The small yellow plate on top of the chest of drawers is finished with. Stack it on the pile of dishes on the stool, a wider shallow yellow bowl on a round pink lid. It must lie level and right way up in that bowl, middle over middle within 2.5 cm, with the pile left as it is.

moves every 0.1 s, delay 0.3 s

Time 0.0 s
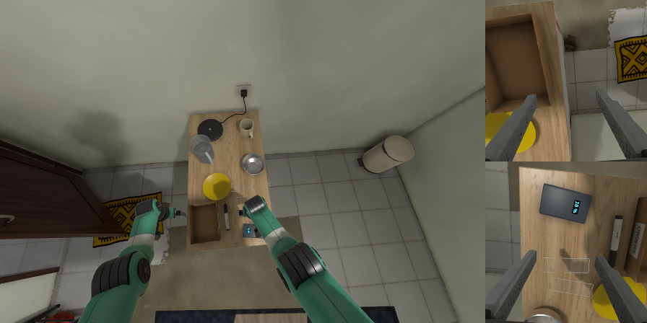C569 R507713266500600500400500493080e527609228 L421713265500600500400500493080e434608225

hold
B500499504
B499498513
B497496527
B496493541
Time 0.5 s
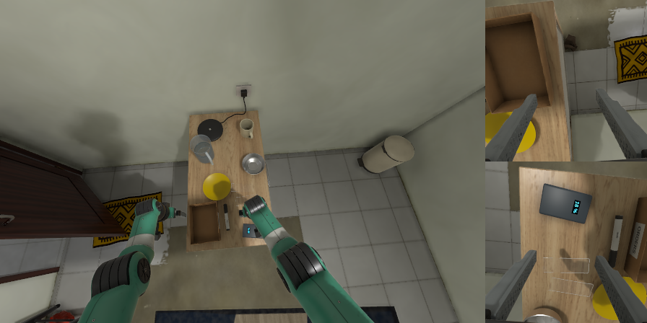C569 R507713266500600500400500493080e527609228 L421713265500600500400500493080e434608225

B495491553
B495489562
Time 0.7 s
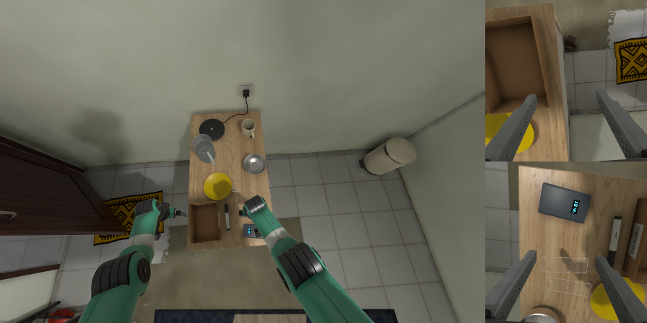C569 R507713266500600500400500493080e527609228 L421713265500600500400500493080e434608226

B494488570
B494487576
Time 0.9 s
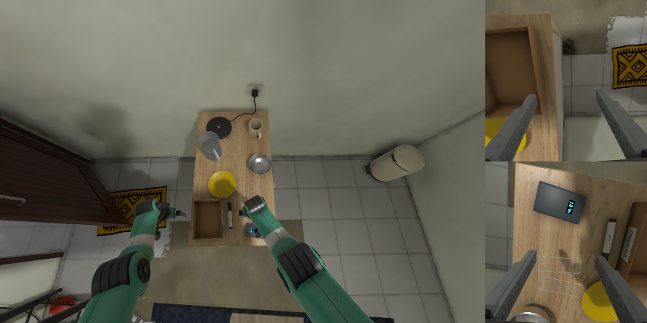C569 R507713266500600500400500493080e528609228 L420713265500600500400500493080e434608227

B494486579
B494486579
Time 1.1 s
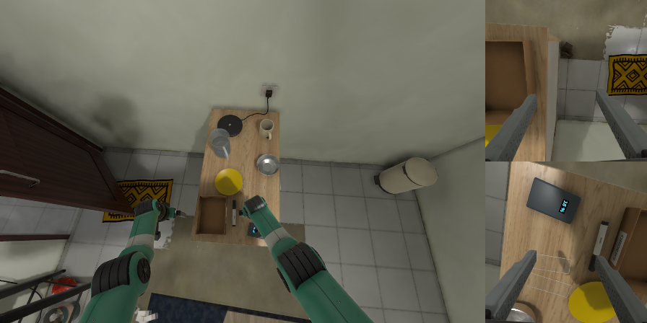C569 R507713266500600500400500493080e528609228 L420713265500600500400500493080e435608227

B494487576
B494488571
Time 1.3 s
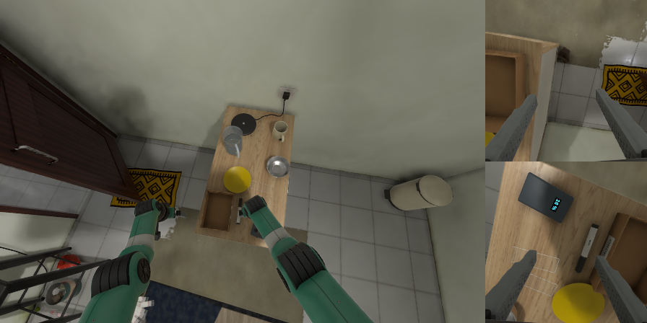C569 R507713266500600500400500493080e528609228 L420713265500600500400500493080e435608227

B494490563
B495491553
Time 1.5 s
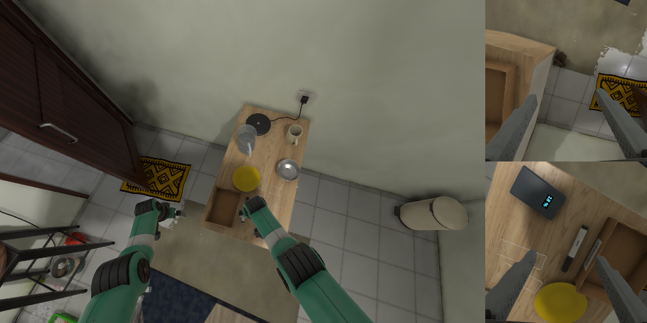C569 R507713266500600500400500493080e528609228 L421713265500600500400500493080e435608227

B496493542
B498495529
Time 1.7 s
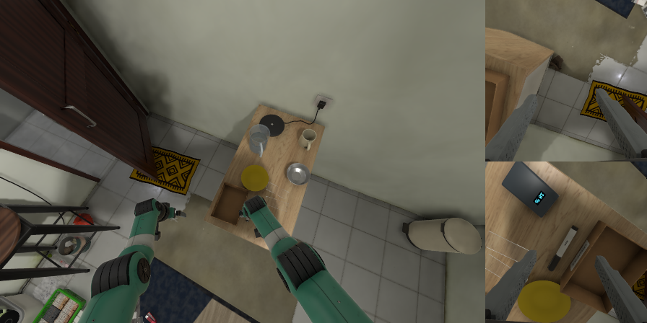C569 R507713266500600500400500493080e528609228 L420713265500600500400500493080e435608227

B499498515
hold
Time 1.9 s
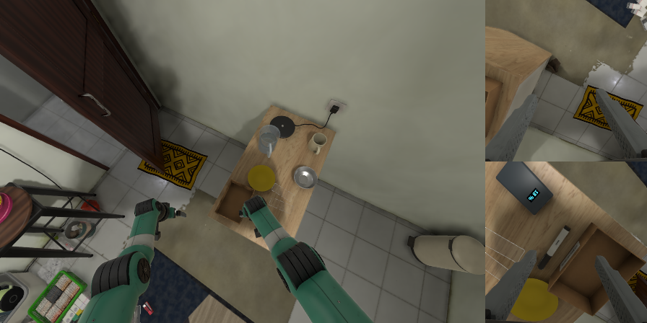C569 R507713266500600500400500493080e527609228 L420713265500600500400500493080e434608226

hold
hold
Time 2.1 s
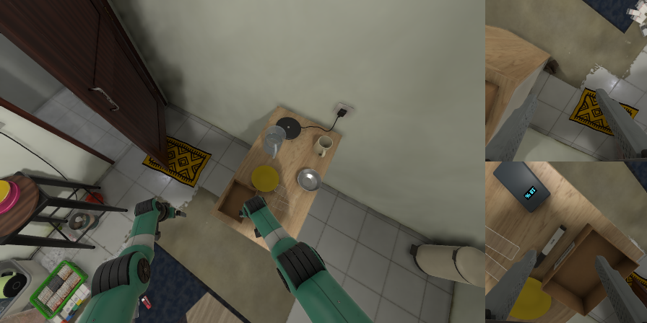C569 R507713266500600500400500493080e527609228 L421713265500600500400500493080e434608226

hold
R500500501500500500460
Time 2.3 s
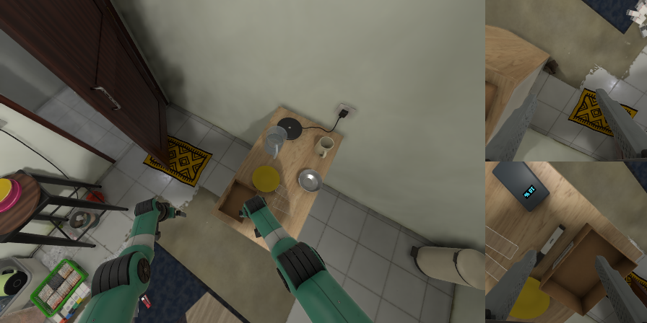C569 R507713266500600500400500493080e527609228 L421713265500600500400500493080e434608225

R500501504502503502460
R500502508504506505460
R501502512506511509460
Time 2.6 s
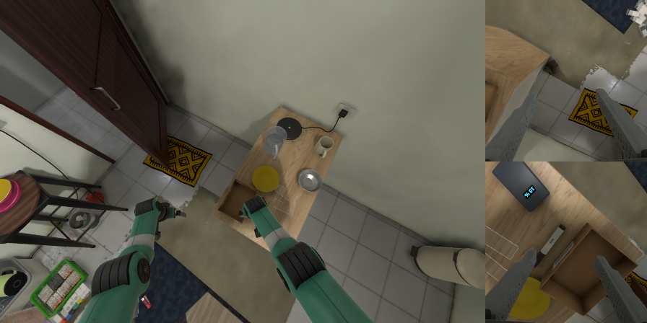C569 R507713266500600500400500493080e527609228 L421713265500600500400500493080e434608225

R502501516508514511464
R504497519509516512500
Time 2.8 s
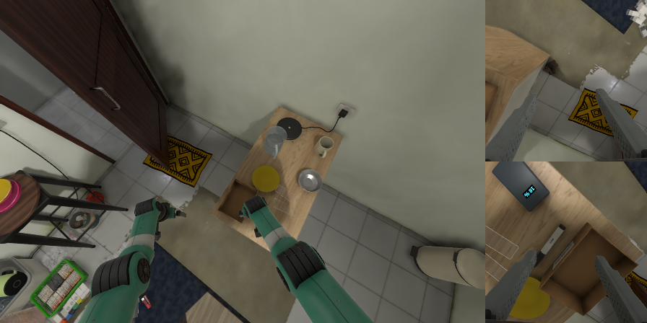C569 R507714267500600501400500494074e527608229 L421713265500600500400500493080e434608225

R507494519509517513500
R509489519509518513500
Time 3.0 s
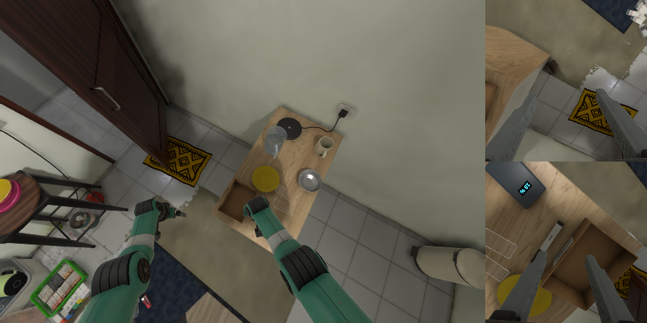C569 R507714268495600504400495499045e530611226 L421713265500600500400500493080e434608225

R511486518509518514500
R512482517509518513500
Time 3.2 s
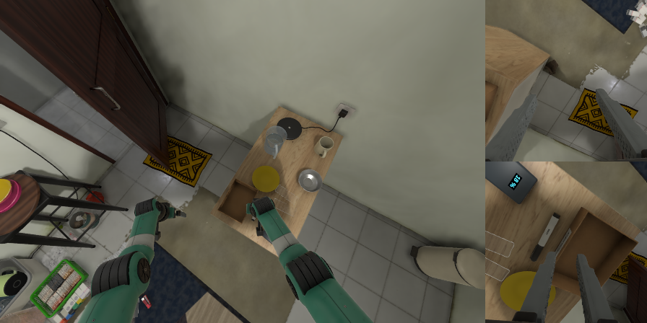C569 R508714272489599510401488508023e534614222 L421713265500600500400500493080e434608225

R514479516508518513500
R515475515508518513500
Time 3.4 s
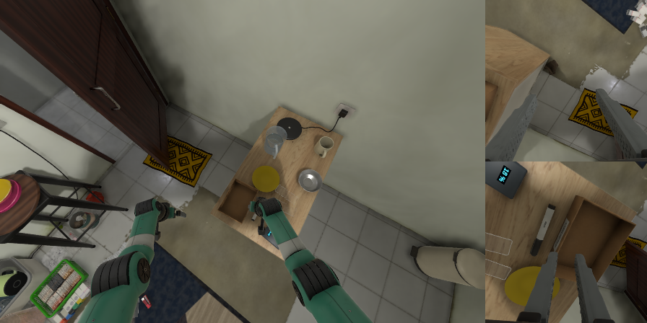C569 R509712275483597516404480518023e538618218 L421713265500600500400500493080e434608225

R517472515508517514500
R518470514508517514500
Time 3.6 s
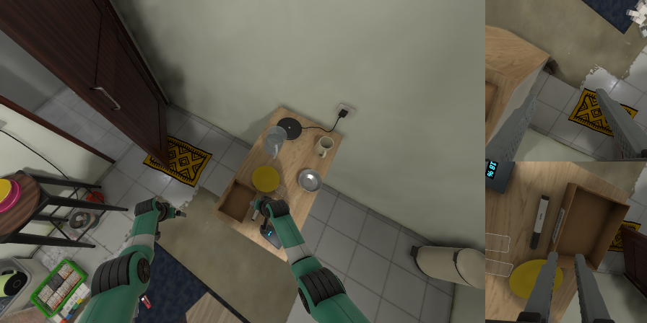C569 R511709278477594524408471527023e541620213 L421713265500600500400500493080e434608225

R519467513508517514500
R520465512508517514500
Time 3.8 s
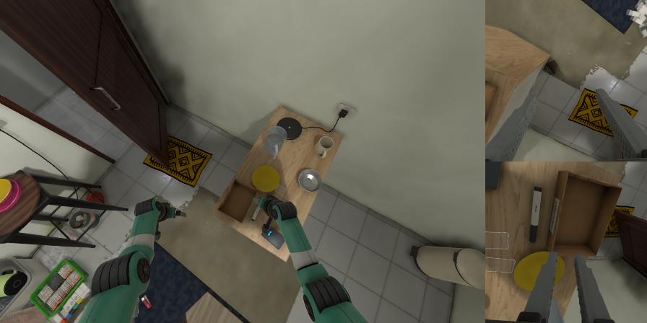C569 R514705281473591531414463535023e544622209 L421713265500600500400500493080e434608225

R521464511508517514500
R522463511509517515500
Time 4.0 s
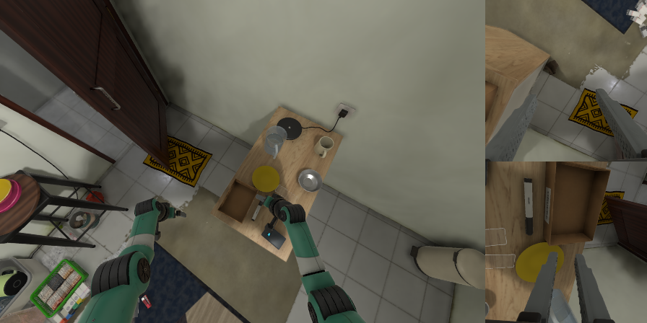C569 R517700283469587538422454541023e547623204 L421713265500600500400500493080e434608225

R522462511509517515500
R523462511509517515500
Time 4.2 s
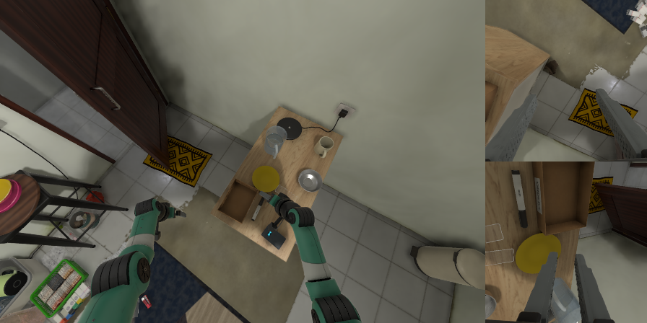C569 R521694285466582546430445547023e548624199 L421713265500600500400500493080e434608225

R523462511509517514500
R524464511509517514500
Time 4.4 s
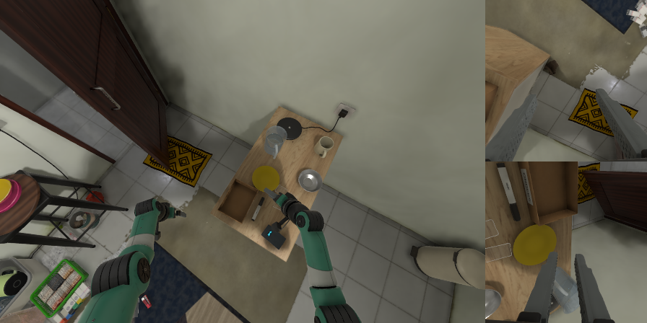C569 R524687287464577553440437550023e549625195 L421713265500600500400500493080e434608225

R524466511510516513500
R522472510509514511500
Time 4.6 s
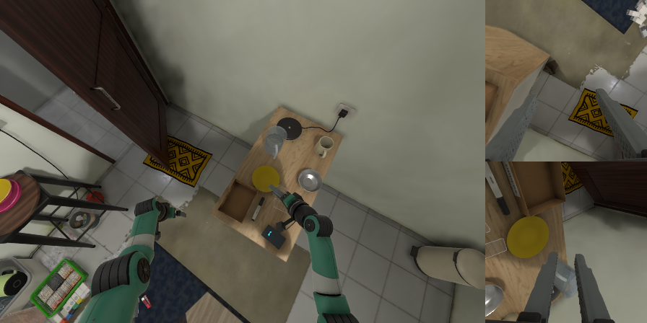C569 R528681289463570561452430552023e550625191 L421713265500600500400500493080e434608225

R517479508507511508500
R510488505504506505500
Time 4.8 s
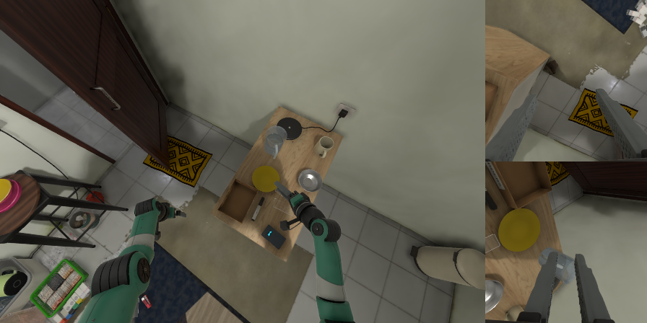C569 R532674291464564568463423553023e550626188 L421713265500600500400500493080e434608225

hold
hold
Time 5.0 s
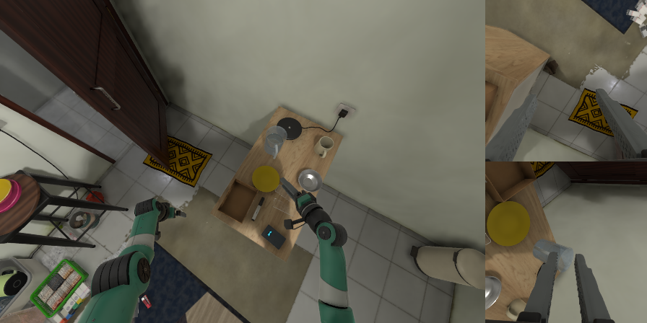C569 R537669292466557575474418551023e550626186 L421713265500600500400500493080e434608225

R501500500
hold
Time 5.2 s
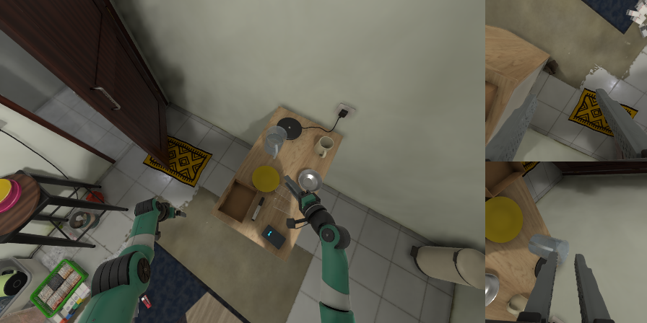C569 R539666293468554578479416550023e550626185 L421713265500600500400500493080e434608225

hold
R500502500 L500502500e500502500
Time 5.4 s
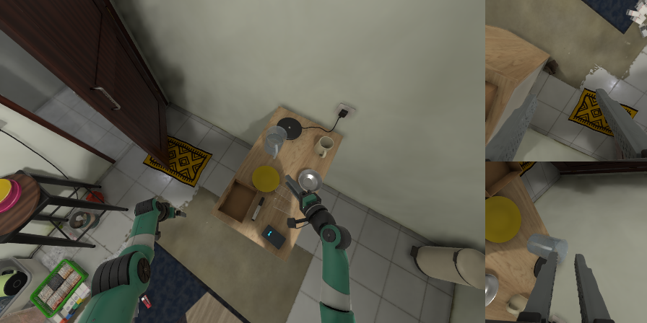C569 R539666294468553579480415549023e550626185 L421713265500600500400500493080e434608225

R500506500e500506499 L500506500e500506500
R500511500e500511500 L500511500e500512500
R500517500e500517499 L500517500e500517500
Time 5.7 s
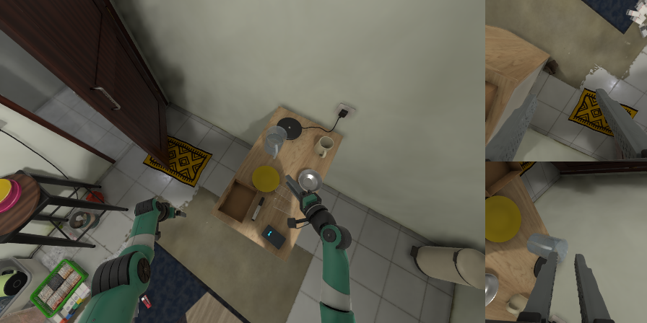C569 R539666293468553579480415549023e550626185 L421713265500600500400500493080e434608225

R500521500e500522499 L500522500e500522500
R500526500e500525500 L500526500e498521504
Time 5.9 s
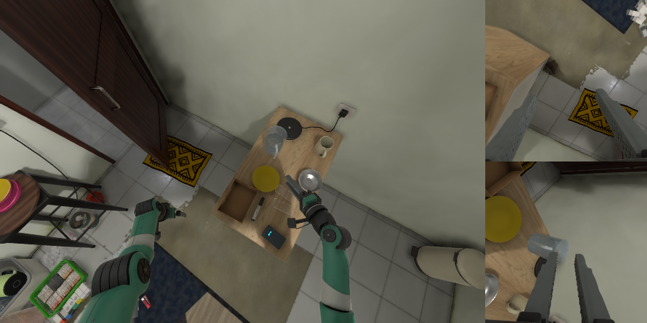C569 R539666293468553579480415549023e550625185 L421713265500600500400500493080e434607225

R500530500e500526500 L500530501e498521506
R500533500e500527500 L500533501e498523504
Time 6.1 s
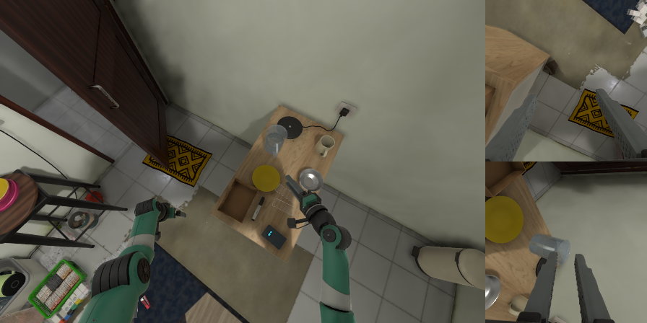C569 R539666293468553579480415549023e550625185 L421714265500600500400500493080e434607225

R500532500e500528500 L500533501e500526501
R500530500e500528500 L499531501e500528500
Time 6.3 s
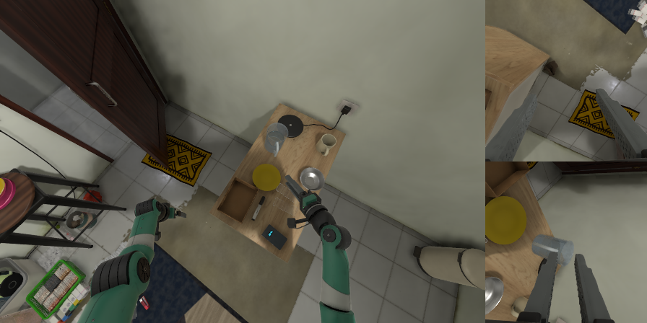C569 R539666293468553579480415549023e550625185 L421714265500600500400500493080e434606226

R500528500e500528500 L499529502e500528500
R500529500e500528500 L499530501e500528499
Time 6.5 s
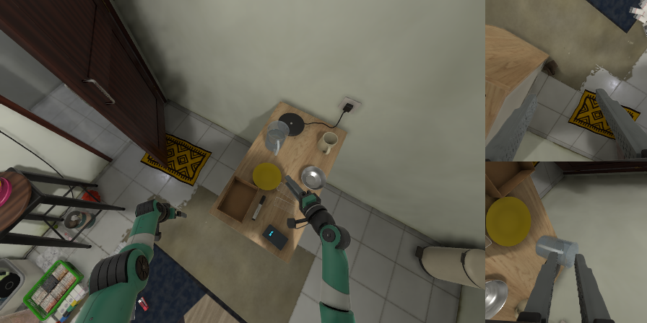C569 R539667293468553579480415549023e550624185 L421714265500600501400500493080e434605227

R500529500e500528500 L500530501e500528499
R500529500e500528500 L500530501e500528499
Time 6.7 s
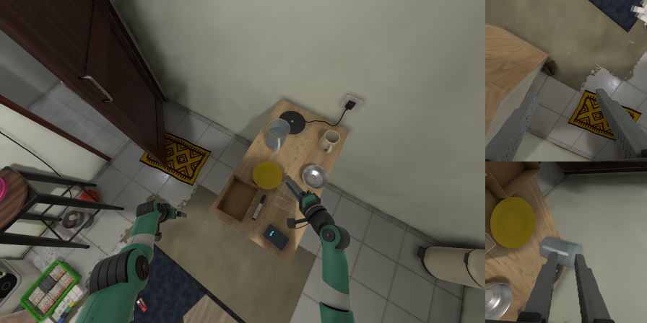C569 R539667293468553579480415549023e550624185 L421715265500600501400500493080e434605227

R500528500e500528500 L500530502e500528500
R500528500e500528500 L499530502e500528500
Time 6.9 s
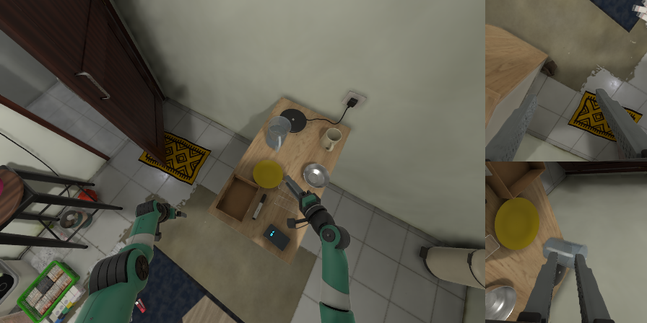C569 R539667293468553579480415549023e550624185 L421715265500600501400500493080e434605227

R500528500e500528500 L499530501e500528500
R500528500e500528500 L499530501e500528499
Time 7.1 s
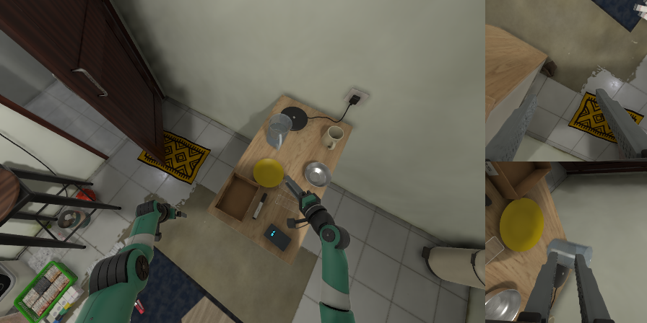C569 R539667293468553579480415549023e550624185 L421715265500600501400500493080e434605227

R500528500e500528500 L500530501e500528499
R500528500e500528500 L500529502e500528500
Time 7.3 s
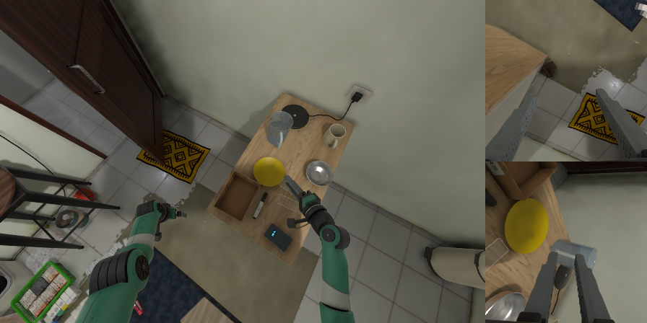C569 R539667293468553579480415549023e550624185 L421715265500600501400500493080e434605227

R500528500e500528499 L500529501e500528500
R500529500e500528500 L499530502e500528500
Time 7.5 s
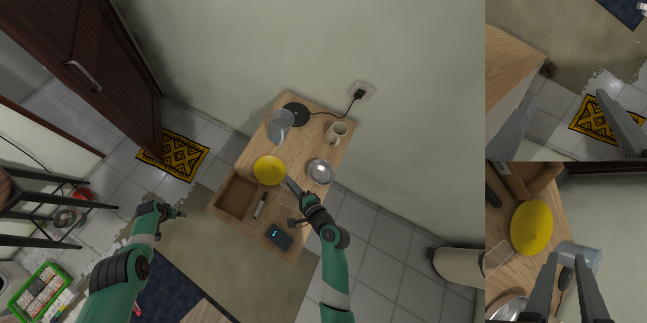C569 R539667293468553579480415549023e550624185 L421715265500600501400500493080e434605227

R500528500e500528499 L499529501e500528500
R500528500e500528500 L500529501e500528500
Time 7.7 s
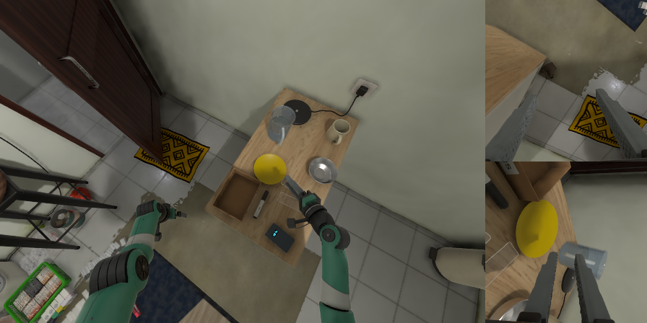C569 R539667293468553579480415549023e550624185 L421715265500600501400500493080e434605227

R500528500e500528500 L500530501e500528499
R500529500e500528500 L500530501e500528499
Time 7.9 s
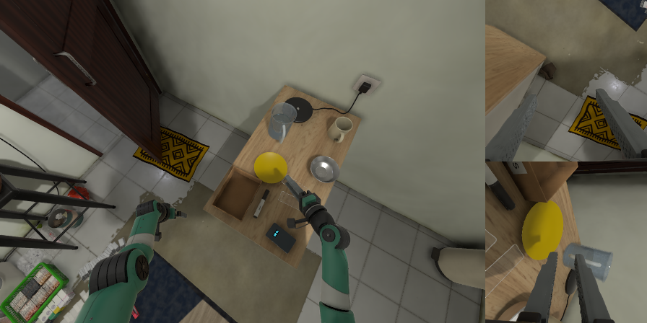C569 R539667293468553579480415549023e550624185 L421715265500600501400500493080e434605227

R500529500e500528500 L500531501e500528499
R500529500e500528500 L499530501e500528499
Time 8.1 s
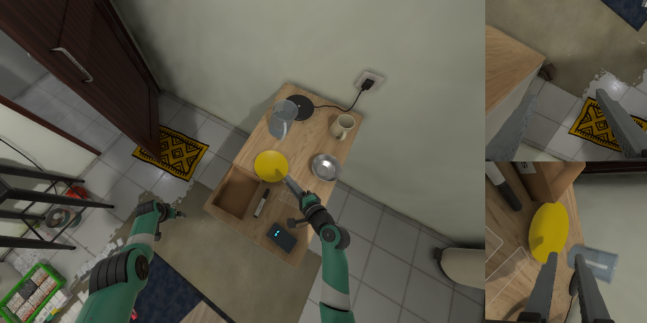C569 R539667293468553579480415549023e550624185 L421714265500600501400500493080e434605227

R500527500e500528499 L499528501e500528500
R500523500e500528499 L499524501e501530498
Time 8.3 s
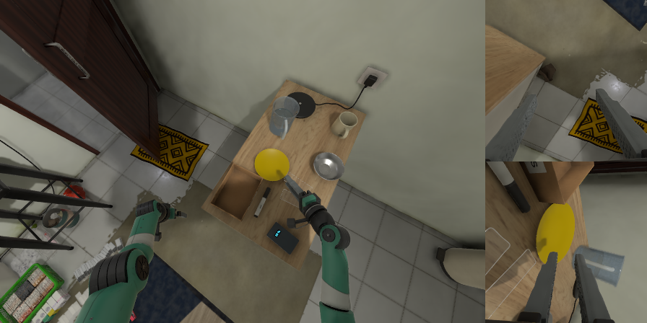C569 R539667293468553579480415549023e550624185 L421715265500600501400500493080e434605227

R500518500e500524499 L500519501e502529494
R500513500e500517499 L500514501e502522494
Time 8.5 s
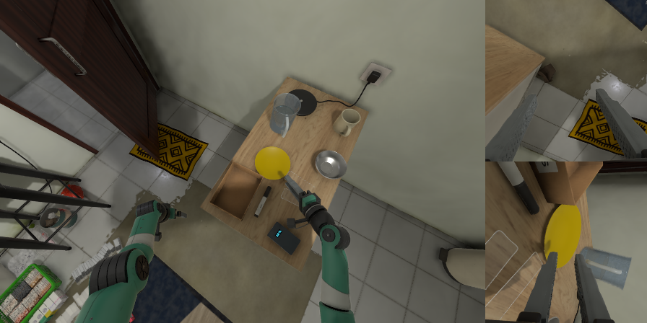C569 R539667293468553579480415549023e550624185 L421715265500600501400500493080e434605227

R500508500 Le501512497
hold
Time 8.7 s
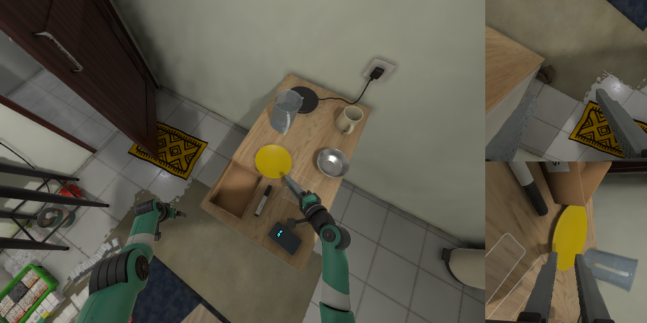C569 R539666293468553579480415549023e550625185 L420714265500600500400500493080e434605227

L500501500
hold
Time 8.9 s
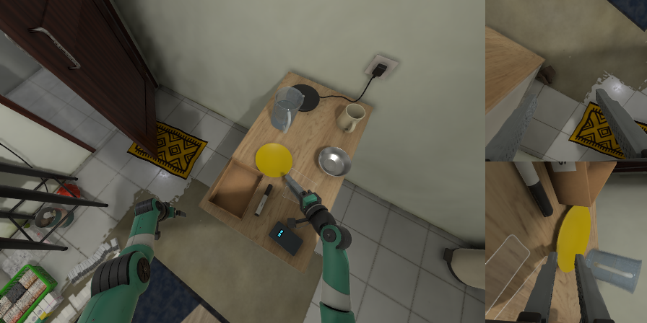C569 R539665293468553579480415549023e550625185 L420713265500600500400500493080e434607225

hold
hold
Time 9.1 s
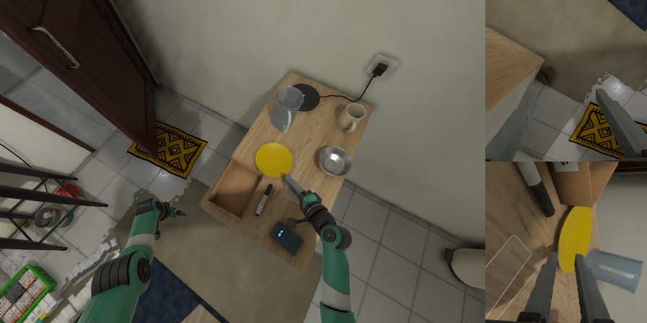C569 R539665293468553579480415549023e550626185 L420713265500600500400500493080e434608225

R498506506500501500500
R495512512
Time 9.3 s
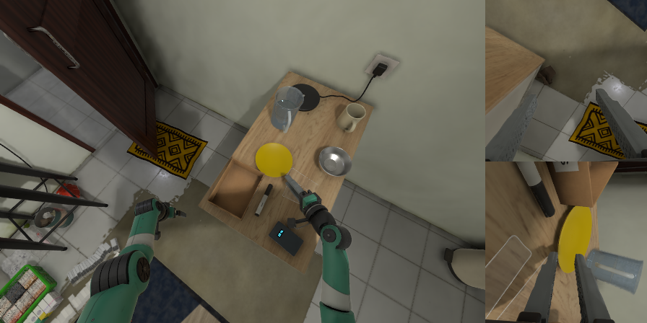C569 R539666293468553579480415549023e550626185 L420713265500600500400500493080e434607226

R493516518
R492516519 L500500500
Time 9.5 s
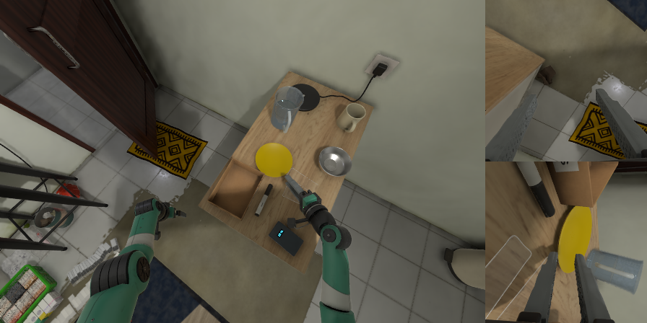C569 R539666294468553579480415549023e550626185 L420713265500600500400500493080e434607226

R493514518
R493512516
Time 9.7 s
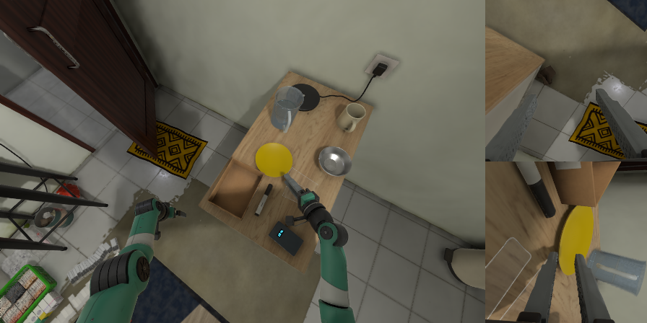C569 R538668296469553579480415549023e550626187 L420713265500600500400500493080e434607226

R494509514
R495506512
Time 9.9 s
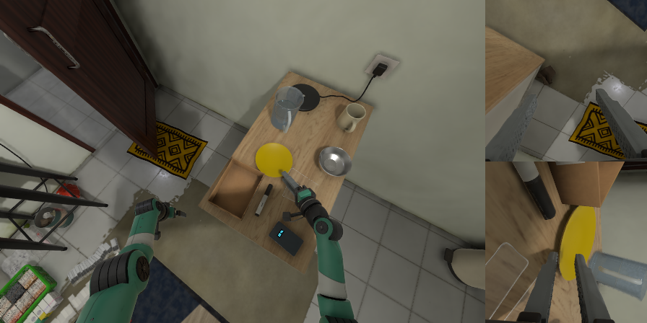C569 R537671299469553579481415549023e550626190 L420713265500600500400500493080e434607226

R496504508
R498502504500500500477
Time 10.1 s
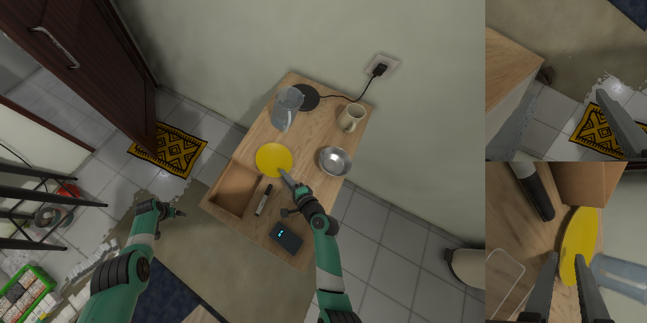C569 R536673302469553579481415549023e550625194 L420713265500600500400500493080e434607226

hold
hold
